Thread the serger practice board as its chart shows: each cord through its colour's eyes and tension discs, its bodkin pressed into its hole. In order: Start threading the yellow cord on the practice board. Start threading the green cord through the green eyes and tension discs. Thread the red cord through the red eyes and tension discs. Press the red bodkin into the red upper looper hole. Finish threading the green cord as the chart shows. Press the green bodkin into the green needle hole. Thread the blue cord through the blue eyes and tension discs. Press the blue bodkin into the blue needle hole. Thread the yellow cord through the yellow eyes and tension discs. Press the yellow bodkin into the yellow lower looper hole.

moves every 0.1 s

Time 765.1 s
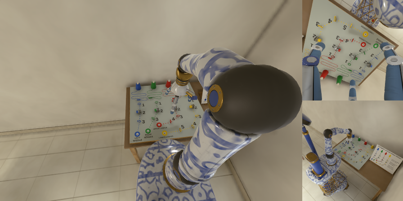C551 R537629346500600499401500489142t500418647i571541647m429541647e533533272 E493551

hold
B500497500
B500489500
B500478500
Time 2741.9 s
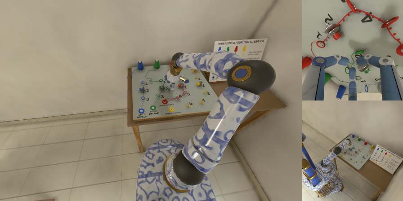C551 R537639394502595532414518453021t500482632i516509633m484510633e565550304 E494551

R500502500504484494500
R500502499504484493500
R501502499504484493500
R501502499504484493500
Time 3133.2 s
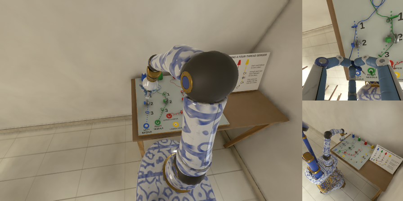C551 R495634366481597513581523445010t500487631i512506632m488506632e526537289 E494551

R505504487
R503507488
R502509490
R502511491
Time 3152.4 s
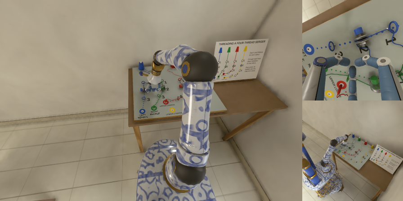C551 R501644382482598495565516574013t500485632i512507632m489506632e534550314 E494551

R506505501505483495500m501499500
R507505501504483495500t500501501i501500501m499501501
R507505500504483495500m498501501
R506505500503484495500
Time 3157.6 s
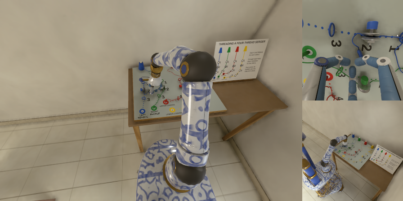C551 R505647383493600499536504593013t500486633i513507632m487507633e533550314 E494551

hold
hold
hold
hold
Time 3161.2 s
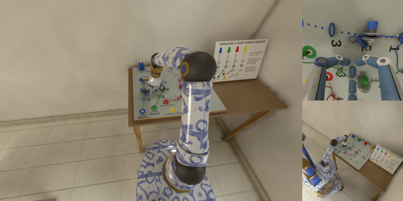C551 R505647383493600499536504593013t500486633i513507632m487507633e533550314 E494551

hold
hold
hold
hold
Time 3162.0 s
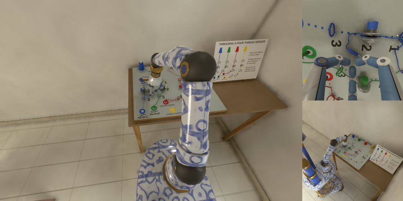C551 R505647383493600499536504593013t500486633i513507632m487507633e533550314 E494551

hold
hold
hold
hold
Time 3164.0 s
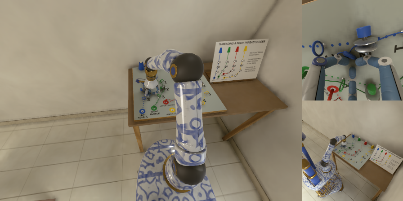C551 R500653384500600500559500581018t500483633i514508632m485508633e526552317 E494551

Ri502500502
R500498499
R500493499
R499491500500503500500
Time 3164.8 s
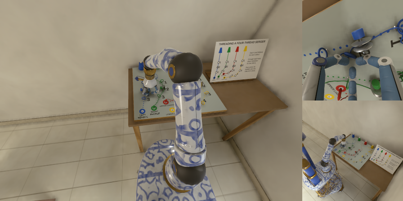C551 R498651383500600500574500567018t500483633i515508633m485508633e524551316 E494551

R497507499500507500500
R499510499
R500506500
hold
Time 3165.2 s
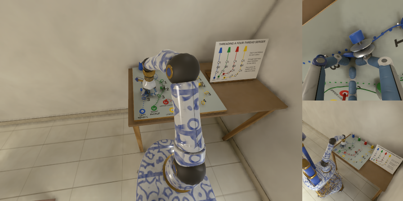C551 R497654383500600500578500563018t500483633i515508632m485508633e523552316 E494551

hold
hold
hold
hold
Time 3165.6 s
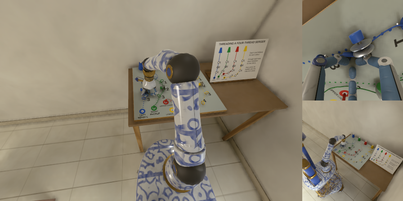C551 R497654383500600500578500563018t500483633i515508632m485508633e523552316 E494551

hold
R500494500
R500489500500502500500
R499492500500508500500
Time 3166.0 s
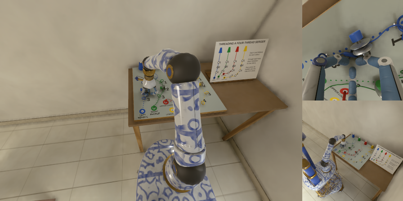C551 R497651383500600500579500562018t500483633i515508632m485508633e523551315 E494551

R497498500500514500500e499501499
R496500499500516500500
R496500499500517500500
R496500499500517500500
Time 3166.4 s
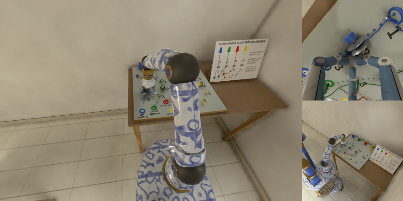C551 R496650383500600500591500542018t500483633i515508632m485508633e522551315 E494551

R496500500500517500500
R496500500500517500500
R497501499500516500500
R498505499500510500500
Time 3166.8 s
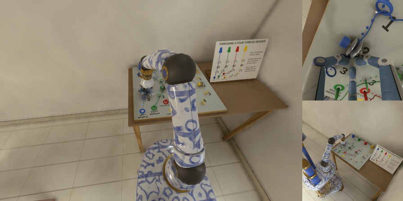C551 R494650382500600500598500518018t500483633i515508632m485508633e519551314 E494551

R499509500
R500508500
hold
hold
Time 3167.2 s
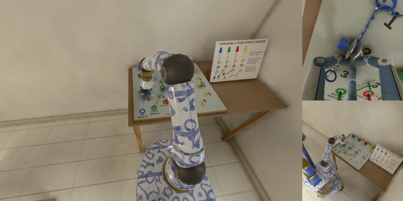C551 R494653382500600500599500515018t500483632i514508632m485508633e519552315 E494551

hold
hold
hold
R500495501
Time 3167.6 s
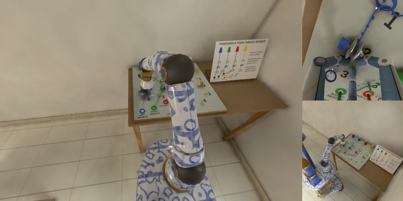C551 R494653382500600500599500515018t500483632i514508632m485508633e519552315 E494551

R500490501
R500492500
hold
R500505500
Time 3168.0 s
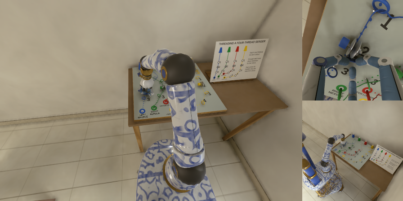C551 R494650382500600500599500515018t500483633i514508632m485508633e519551314 E494551

R500510500
R500508500
hold
R500504499499500500500i503502504
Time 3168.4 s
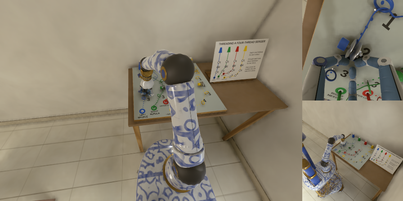C551 R494652383500600501599500515016t500483633i512507629m485508633e519552315 E494551

Ri504503505
Ri504503506
Ri505504506
Ri505504507
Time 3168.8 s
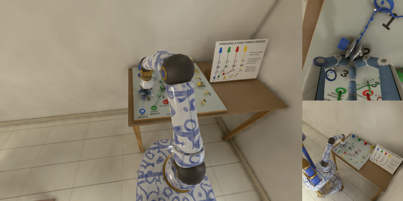C551 R494652383500600500599500515016t500483633i512507629m485508633e519552315 E494551

Ri506504507
Ri507505508
Ri507505508
Ri508505509
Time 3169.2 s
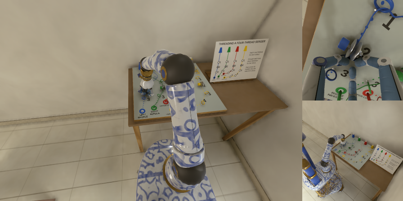C551 R494652383500600501599500515017t500483633i513507630m485508633e519552315 E494551

hold
Ri509506509
R500504500
Ri510507509
Ri510507509
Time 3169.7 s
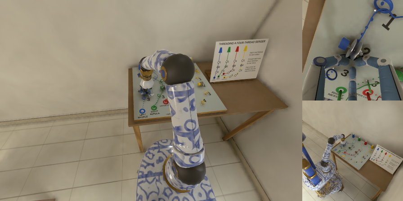C551 R494652383500600501599500515017t500483633i513507631m485508633e519552315 E494551

R501504500i511507509
hold
Ri511508508
hold
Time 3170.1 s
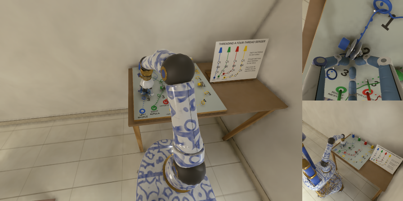C551 R494651383500600501599500515018t500483633i515507633m485508633e519552315 E494551

R501504499
Ri510509508
R501504500i509509507
hold
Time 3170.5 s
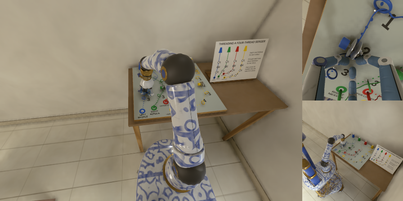C551 R494651383500600501599500515019t500483633i516508633m485508633e519551315 E494551

R501504500
R501504500
Ri506507506
R500502500i499501500
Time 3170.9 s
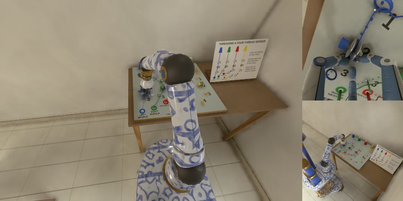C551 R494652382500600500599500515025t500483633i523515639m485508633e519552315 E494551

Ri493495495
R500499500i492494494
R500499500i495495496
hold
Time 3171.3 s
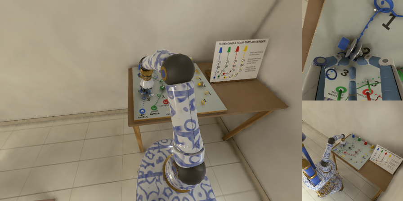C551 R494652382500600500599500515020t500483633i516510634m485508633e519552315 E494551

R500499500
R500499500i499499499
hold
R500499500
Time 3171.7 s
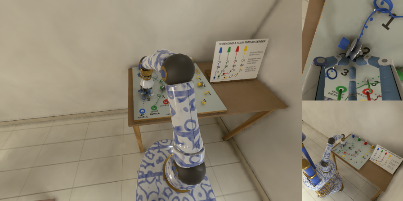C551 R494651382500600500599500515018t500483633i515509633m485508633e519552315 E494551

hold
R500499500
R500499500
hold
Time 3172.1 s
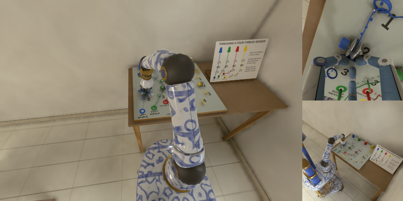C551 R494651382500600500599500515018t500483633i515509633m485508633e519552315 E494551

R501499500
hold
R500499500
Rt500499500i501501500m499501500
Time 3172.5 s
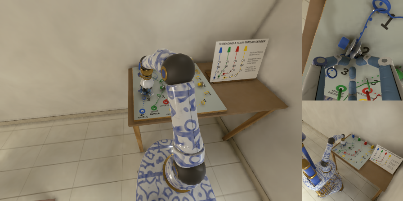C551 R494651382500600500599500515018t500483633i515509633m485508633e519551315 E494551

R500497500t500498500i502501500m498501500
R500494500
R500493499
R500493500
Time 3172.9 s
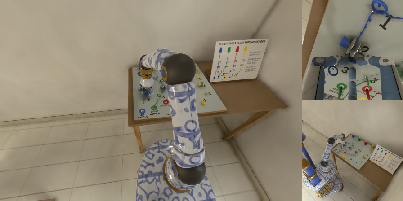C551 R494649382500600500599500515022t500481633i516509633m484509633e519551314 E494551

R500492500
R500492500
R500494500
hold
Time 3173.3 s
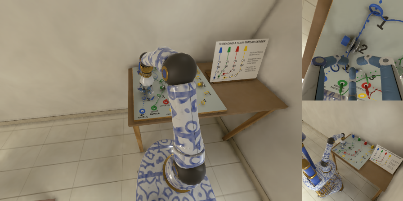C551 R494646382500600500599500515022t500481633i517510633m483509633e519550313 E494551

hold
hold
hold
hold
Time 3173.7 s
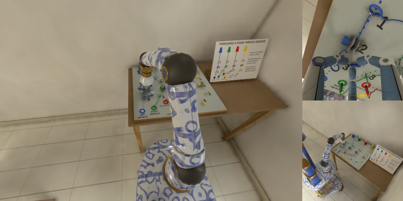C551 R494646382500600500599500515022t500481633i517510633m483509633e519550313 E494551

hold
hold
hold
hold
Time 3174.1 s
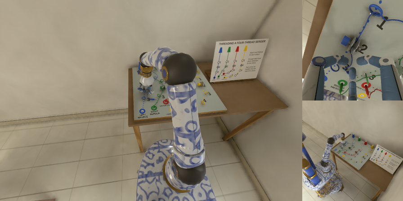C551 R494646382500600500599500515022t500481633i517510633m483509633e519550313 E494551

hold
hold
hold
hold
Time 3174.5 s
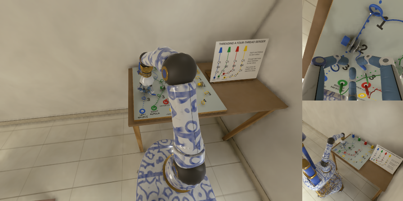C551 R494646382500600500599500515022t500481633i517510633m483509633e519550313 E494551

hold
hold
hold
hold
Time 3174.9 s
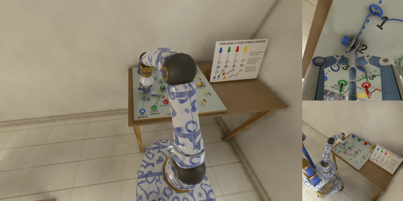C551 R494646382500600500599500515022t500481633i517510633m483509633e519550313 E494551

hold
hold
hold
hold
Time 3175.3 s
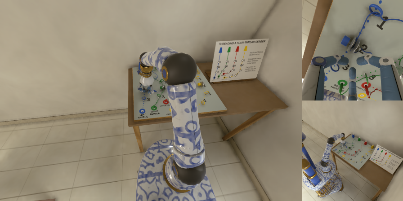C551 R494646382500600500599500515022t500481633i517510633m483509633e519550313 E494551

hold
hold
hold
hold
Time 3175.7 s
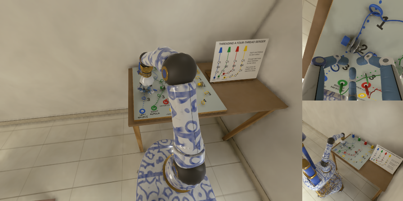C551 R494646382500600500599500515022t500481633i517510633m483509633e519550313 E494551

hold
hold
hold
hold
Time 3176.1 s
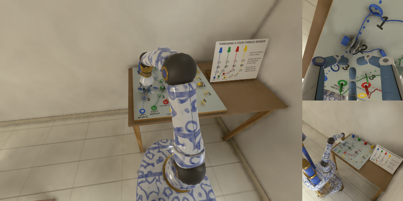C551 R494646382500600500599500515022t500481633i517510633m483509633e519550313 E494551

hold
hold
R499502499504505502500t500502500i498499500m502499500
R497505499507510504500t500503499i498499499m503499499
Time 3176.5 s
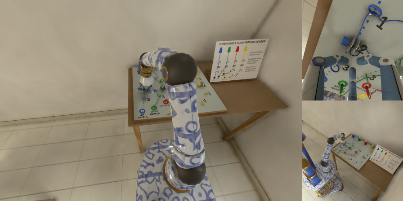C551 R494646382499600502599501512022t500481633i516509633m484509633e519549312 E494551

R496505498508511504500t500502500i498499500m502499500
R496506498508511504500t500502499i498499499m502499499
R496506498508511505500t500500501i500500501m500500501
R497506499508510504500
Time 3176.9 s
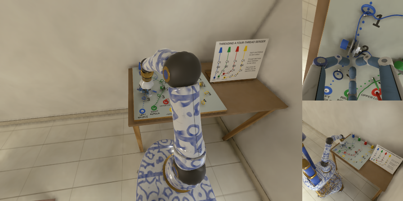C551 R492649382494599515600507495017t500484632i514508632m486508632e519546307 E494551

R498509499505507502500t500499500m499500500
R499511499
R500508500
hold
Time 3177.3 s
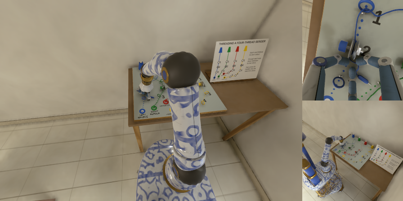C551 R491653382493598519599509489018t500483632i515509633m485508632e518546307 E494551

hold
hold
hold
hold
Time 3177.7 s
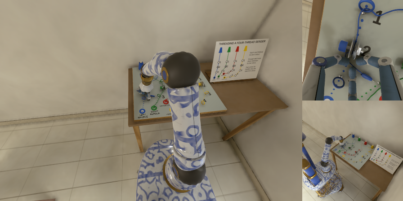C551 R491653382493598519599509490018t500483632i515509633m485508632e518546307 E494551

hold
R500494500
R501489499499500500500
R506492496495500498500
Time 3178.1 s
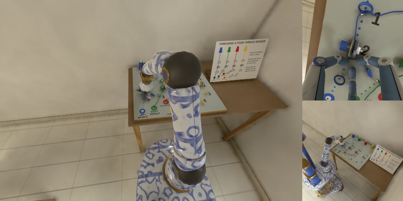C551 R491650382493598519599509490018t500483632i515509633m485508632e519545306 E494551

R511498493490500496500
R513501491487500496500
R513501491487500496500
R508506495492500497500
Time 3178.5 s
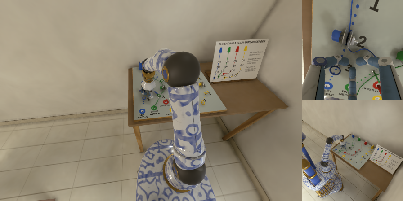C551 R497650378499600502599501489019t500483632i515509633m485508632e519547309 E494551

R502511498
R500508499
hold
hold
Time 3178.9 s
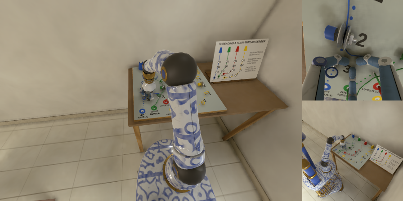C551 R497653377500600500599500489019t500483632i515509633m485508632e519549311 E494551

hold
hold
hold
hold
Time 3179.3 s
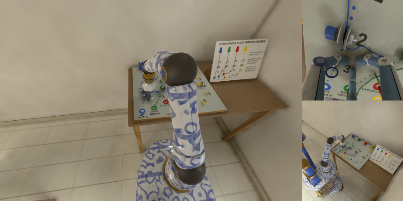C551 R497653377500600500599500489019t500483632i515509633m485508632e518549311 E494551

hold
hold
hold
hold
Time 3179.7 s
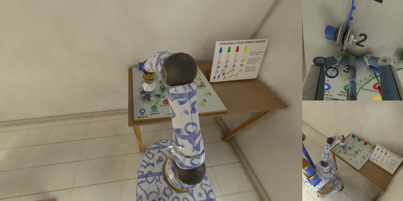C551 R497653377500600500599500489019t500483632i515509633m485508632e519549311 E494551

hold
R500494500
R500489500
R500492500
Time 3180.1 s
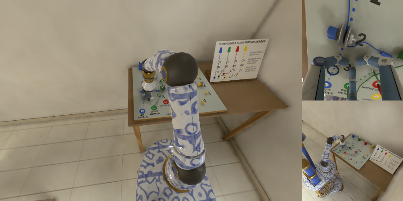C551 R497651377500600500599500489019t500483632i515509633m485508632e519548310 E494551

hold
R500505500
R500510500
R500508500
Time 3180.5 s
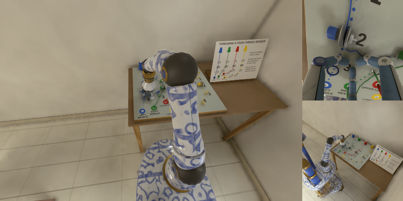C551 R497652377500600500599500489019t500483632i515509633m485508632e518549311 E494551

hold
hold
hold
hold
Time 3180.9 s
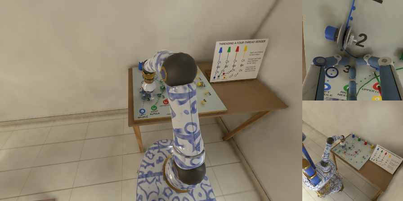C551 R497653377500600500599500489019t500483632i515509633m485508632e518549311 E494551

hold
R500494500
R500489500
R500492500
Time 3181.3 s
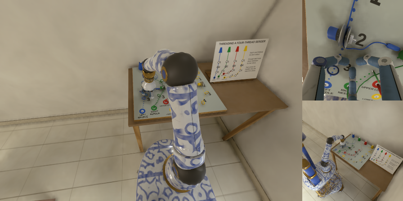C551 R497651377500600500599500489019t500483632i515509633m485508632e519548310 E494551

R500499500
R500506500e503502504
R501510500
R501507500
